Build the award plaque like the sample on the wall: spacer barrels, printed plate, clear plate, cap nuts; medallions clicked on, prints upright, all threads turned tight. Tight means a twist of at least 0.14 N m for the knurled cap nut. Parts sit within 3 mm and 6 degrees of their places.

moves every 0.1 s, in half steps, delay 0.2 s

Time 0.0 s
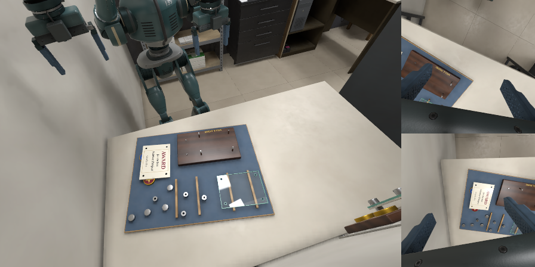C554 R414569363500600501588499547110e420530436 L503592415500600500589500546110e535549482

hold
B502501499
B506505498
B512509496
B519513494
B525518492
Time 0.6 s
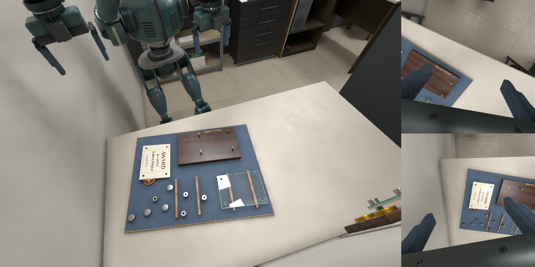C554 R416569362500600500589499546110e422530435 L505592413500600500589500545110e538549480

B531522490
B535525488
B540528487
B544531486
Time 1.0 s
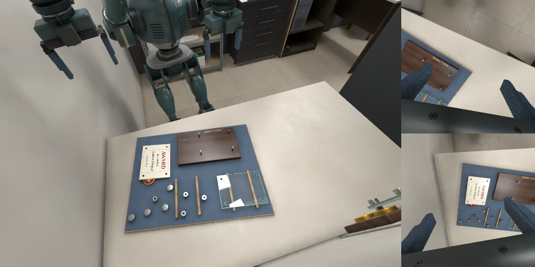C554 R426569355500600500590499543110e434530428 L517592404500600500590500543110e551549470

B547533485
B549534484
B550535483
B551536483
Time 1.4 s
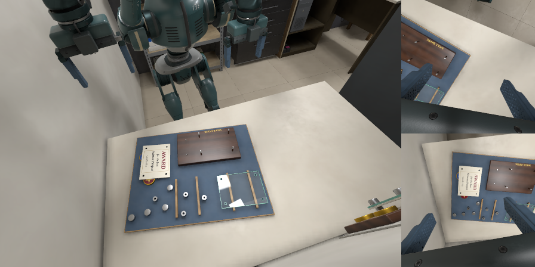C554 R439569345500600500592499540110e448530419 L532592390500600500592500539110e566549457

B551536483
B551535483
B549534483
B547533484
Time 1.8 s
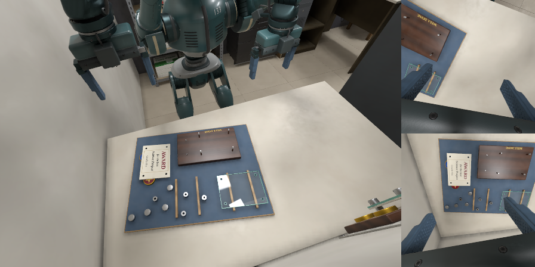C554 R457569331500600500594500534110e472530402 L552592369500600500594500534110e593549432

B544531486
B541529487
B536525488
B531522490
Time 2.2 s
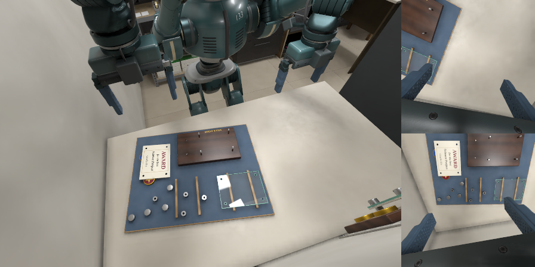C554 R468569320500600500595500530110e485530392 L565592355500600500595500530110e606549418

B525518492
B519514493
B513509495
B507505498
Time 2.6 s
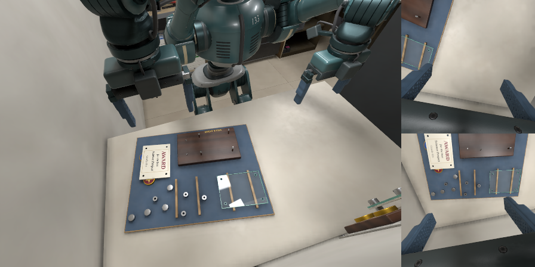C554 R477569311500600501596500527110e498530381 L575593342500600500596500527110e620549402

hold
hold
hold
hold
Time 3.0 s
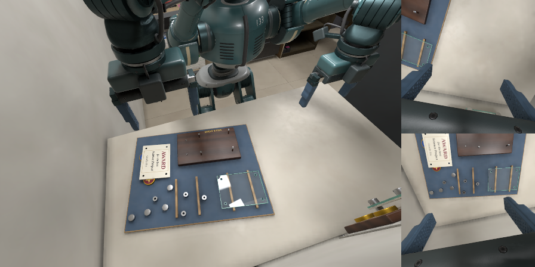C554 R478569310500600501596500527110e499530380 L576592341500600500596500526110e622549400

hold
hold
hold
R497520506
R494544514
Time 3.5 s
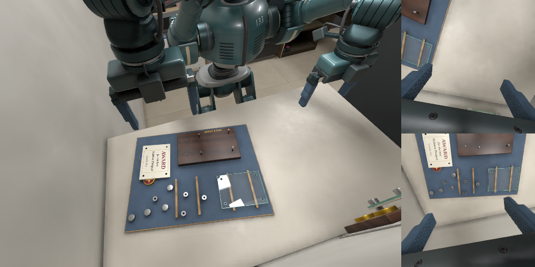C554 R478569310500600500596499527110e499530380 L576592341500600500596500526110e622549400

R492566521
R490580524e528502518
R487592527e525504515
R485592528e521504510
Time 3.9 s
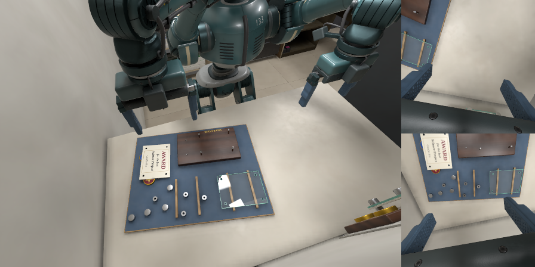C554 R477580313500600500596499527110e505530383 L576592341500600500596500526110e622549400

R488592528e505498509
R490588527e500496506
R491568522
R493548515
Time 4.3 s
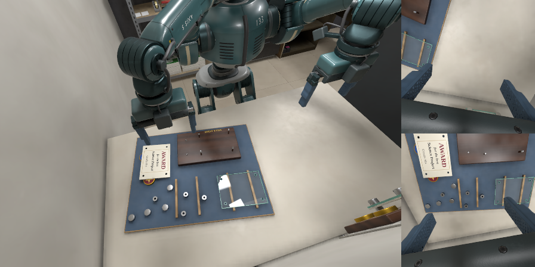C554 R474598318500600500596500527110e507530385 L576592341500600500596500526110e622549400

R497524508
hold
R500500500
hold
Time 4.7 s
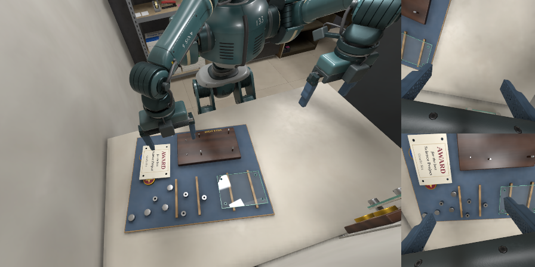C554 R473609322500600500596500527110e508531384 L576592341500600500596500526110e622549400

hold
R496500501503496503500
R481502507508488509500
R463504513518478516500
R444502520531468523500
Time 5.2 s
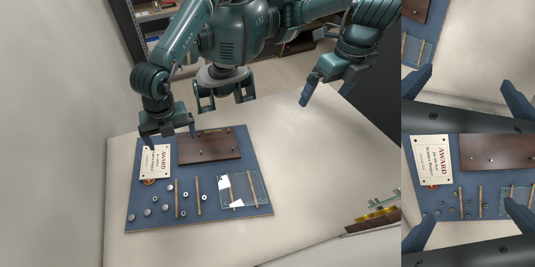C554 R472610323499600502596501529110e508531384 L576592341500600500596500526110e622549400

R429494527542462532500e508538462
R416480531553456538500e514550456
R412464529564456541500e511556454
R415446526571460543500e508560453
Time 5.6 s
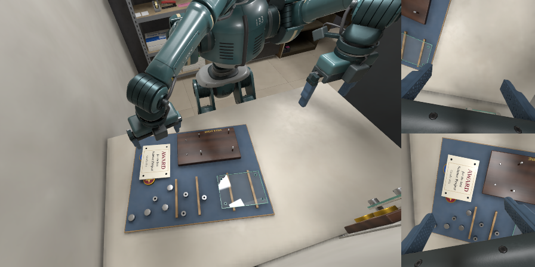C554 R456608329471591529581507558110e509539376 L576592341500600500596500526110e622549400

R423426521578466544500e508566456
R440412510578474544500e507568461
R463408499575482544500
R486410491570490541500
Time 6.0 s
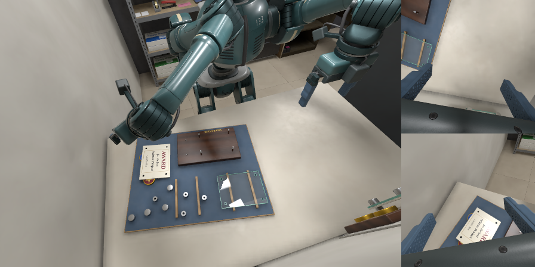C554 R439593333437551558563489577110e510553366 L576592341500600500596500526110e622549400

R503422486557496537500
R515438483545500529500
R517456486532502522500
R511476492518502513500
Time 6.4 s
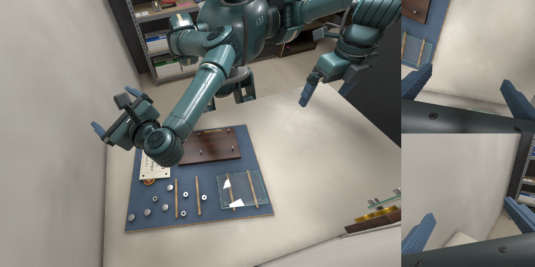C554 R438577331426507567564473572110e511562362 L576592341500600500596500526110e622549400

R504490496508500506500
hold
hold
hold
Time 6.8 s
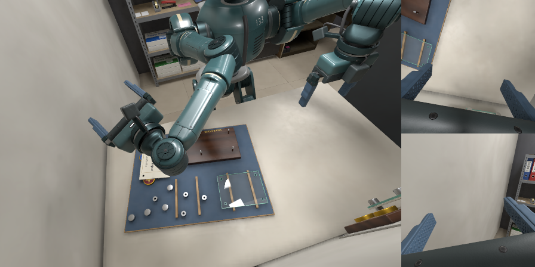C554 R440572329427492568567470568110e511567360 L576592341500600500596500526110e622549400

Re508518500
Re516540499
Re514554495
Re510552496
Re506548497
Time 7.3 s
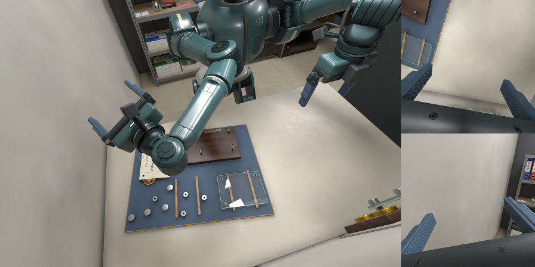C554 R440572329427493568567470568110e512572360 L576592341500600500597500526110e622549400

Re503548497
R503500500e499554493
Re493552493
Re489550494 Le500500500
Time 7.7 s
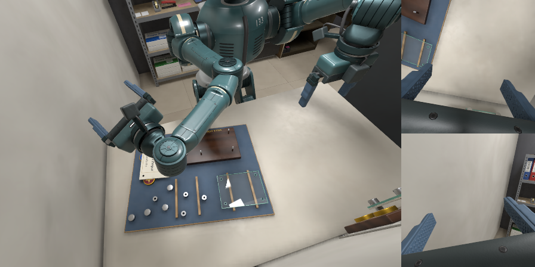C554 R440572329427493568567470568110e514586358 L576592341500600500597500526110e622548400

Re483566494
R500500500501500501500e482558495
R500498500e479542492
R500500500e473544492
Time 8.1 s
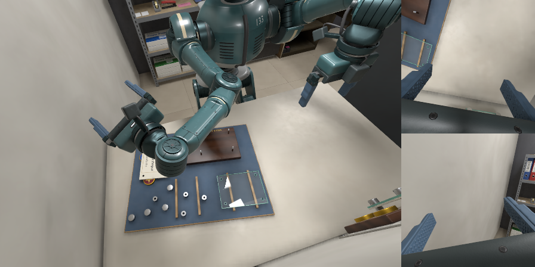C554 R440572329427493568567470568110e511597357 L576592341500600500596500526110e622548400

Re469546494
Re466542494
Re461540493
Re458538493
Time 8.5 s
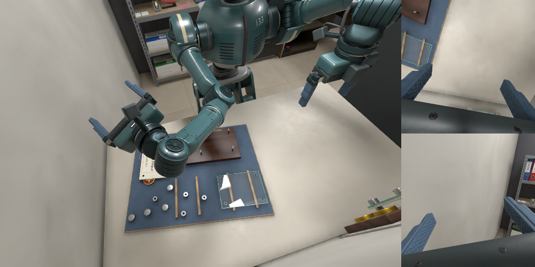C554 R440572329427492568567470568110e506605356 L576592341500600500596500526110e622549400

Re456534495
Re452528493
R500500500e456522495
Re477510497
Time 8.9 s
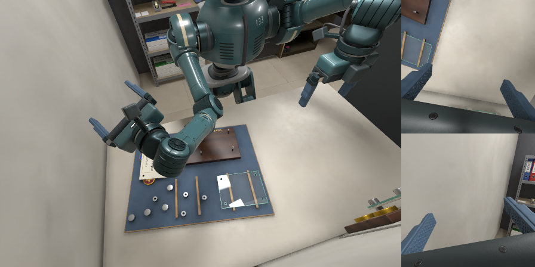C554 R440572329427492568567470568110e494614355 L576592341500600500596500526110e622548400

hold
hold
R512480513503504503490e518492502
R529458525507510507480e525490503
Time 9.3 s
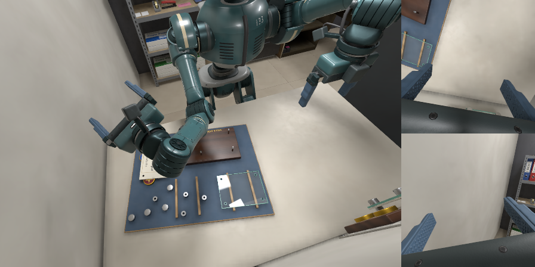C554 R440572329427492568567470568110e491616355 L576592341500600500596500526110e622548400

R546442536510514510500e521494505
R558434544511518512481
R567438550510520513500
R574444551507522513489
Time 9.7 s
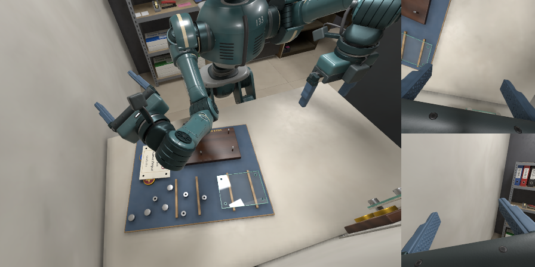C554 R448562335433484573574470561086e496614355 L576592341500600500596500526110e622549400

R578454553505524511500
R584460556503524511489
R588470557501526510500
R589482556497526508489
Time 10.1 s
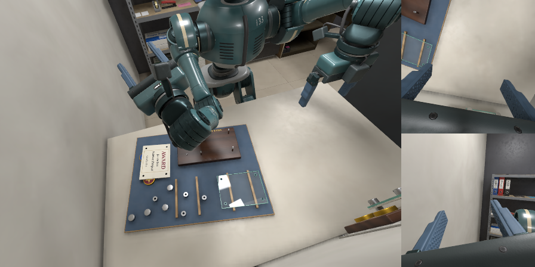C554 R465551346448475582585475546066e500615357 L576592341500600500596500526110e622549400

R592494556494528508500
R594504557491530508489e501516507
R591518554487530507500e482522501
R589532550483530505488e477522499
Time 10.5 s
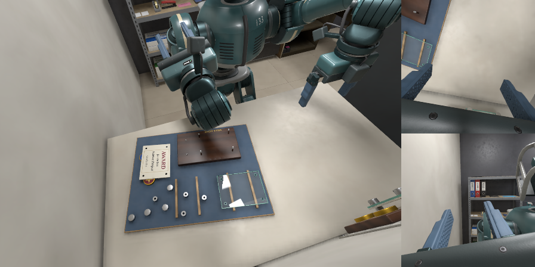C554 R483547357465474590593481531050e504616359 L576592341500600500596500526110e622549400

R587544544480530505500e453522492
R580552537477528505500e420518480
R570564530476526504500e399508475
R560570523473526504500e407498478
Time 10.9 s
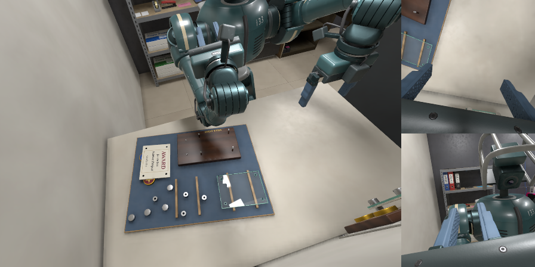C554 R503553368487484598599487511030e498621359 L576592341500600500596500526110e622548400

R552574514472524502500e417490483
R544576508472522502500e430488487
R535580499469520502500e435484490
R526580492467518504500e444484493
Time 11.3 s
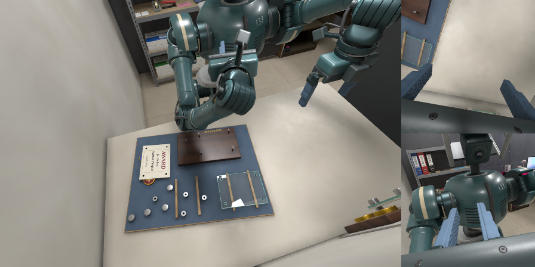C554 R517568374505504600599490495030e479621355 L576592341500600500596500526110e622549400

R517580486467516504500e446484496
R512578480467514501500e449486499
R503576475466512502500e450484500
R496574470467512504500e450480500
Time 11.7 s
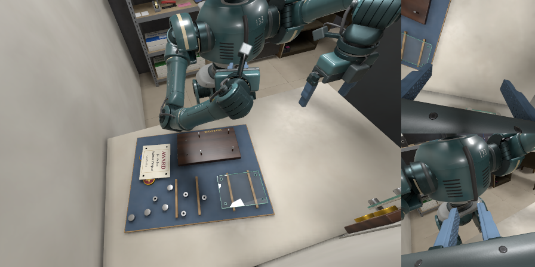C554 R523585373518527594598490484030e466618354 L576592341500600500596500526110e622548400

R488574464466510505500e443474502
R481572460465508503500e442468503
R476566454465508503500e443464504
R470562451466506505500e448462506
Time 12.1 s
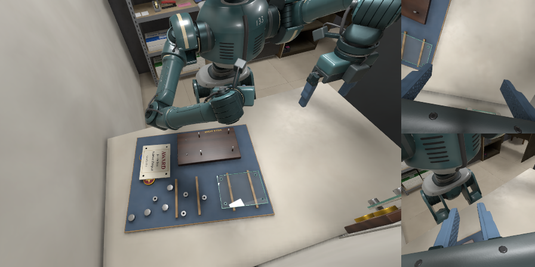C554 R523602366524551583597488479030e455614354 L576592341500600500596500526110e622549400

R464558451467504506500e447460509
R459554448467504506500e446458513
R452550444466504508500e450456514
R446546441466502508500e450452517
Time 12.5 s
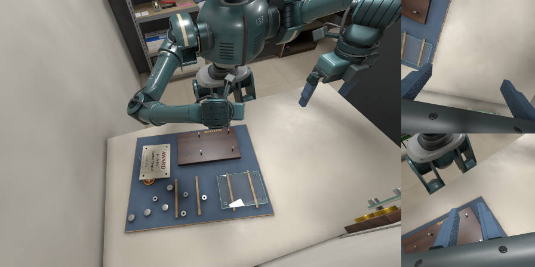C554 R516616356525571566597486478030e442606355 L576592341500600500596500526110e622549400

R442542442467502509500e457468519
R439536442469502511500e466486519
R433532442467500512500
R428526442467500512500
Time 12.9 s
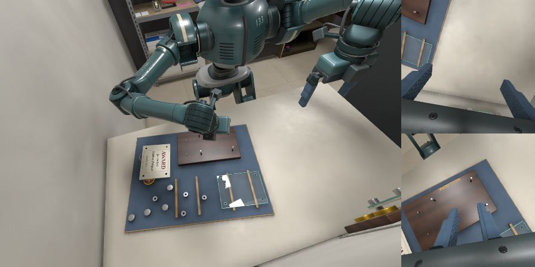C554 R503628342521588542597487479030e430596360 L576592341500600500596500526110e622549400

R423520443470500512500
R419518442470500515500
R416514444470498515500
R416508447473498515500
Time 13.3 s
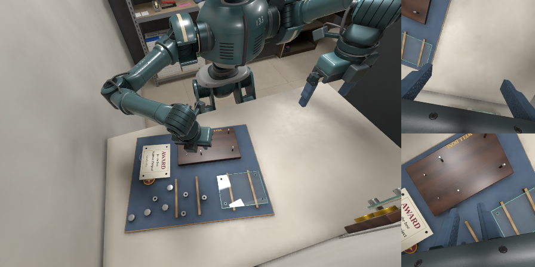C554 R486633329512597520598492482030e422595366 L576592341500600500596500526110e622549400

R434504460479500512500
R457502475486500508500
R478500488491500505500
hold
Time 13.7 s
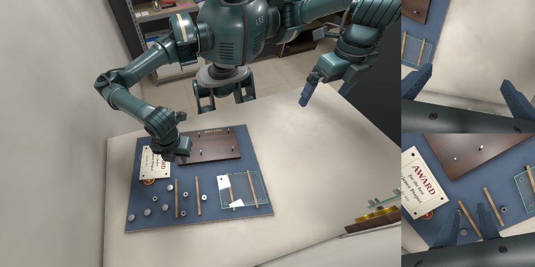C554 R470635319502600502599499483030e417594371 L576592341500600500596500526110e622549400

hold
R504516490500494500500
R509534478500486500500
R516552462500478500500
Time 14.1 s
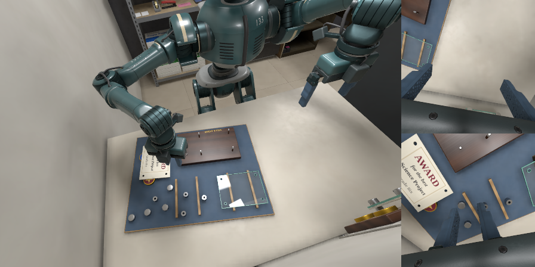C554 R468635318500600500599500484030e417594371 L576592341500600500596500526110e622549400

R519564451500474500500
R520570448500472500500
R518566452500472500500
R515554461500478500500
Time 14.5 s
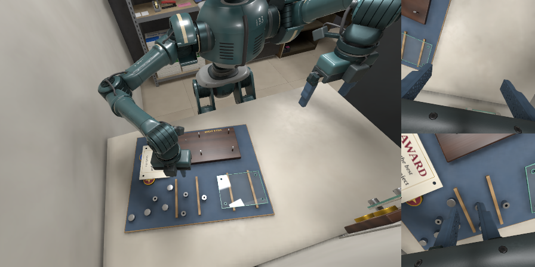C554 R471646310500600500600500499030e422597367 L576592341500600500596500526110e622549400

R511538471499484501500
R505518485
R500504497499498499500
hold
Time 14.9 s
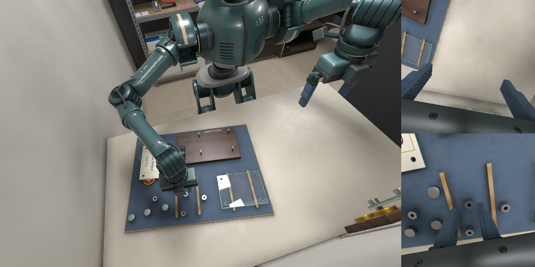C554 R474658302500600500599500516030e430602362 L576592341500600500596500526110e622548400

R501500501500500500500
R501504501
R500518500
R500534500
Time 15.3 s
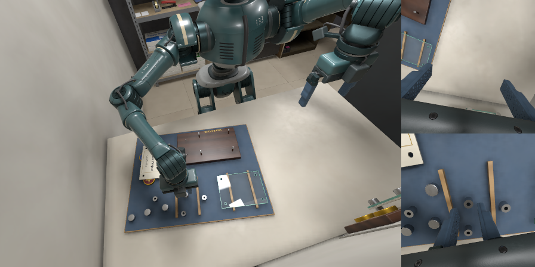C554 R474659301500600500599500517030e430602362 L576592341500600500596500526110e622549400

R500540500
R500538500
R500526500
R500514500
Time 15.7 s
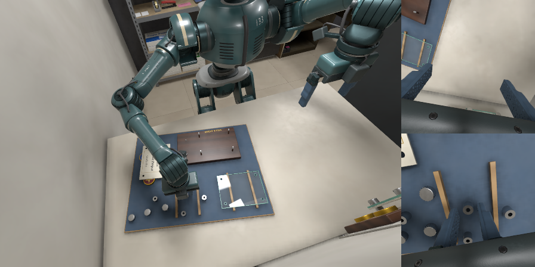C554 R474666301500600500599500517030e431605362 L576592341500600500596500526110e622549400

hold
hold
R500502500500500500470
hold
